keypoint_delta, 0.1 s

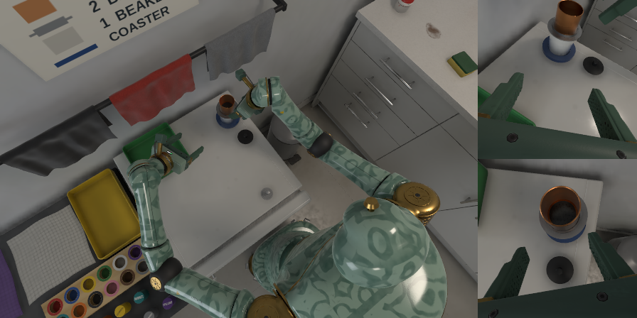R 4 778 439, -40 88 27, 56 0 83, 73. L -162 786 307, 45 57 69, 84 -1 -54, 80. Base. Camera 1795, 0 95 31, 100 0 0

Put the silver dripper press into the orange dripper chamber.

R524507465503499496490499493 L500500500 B500500500
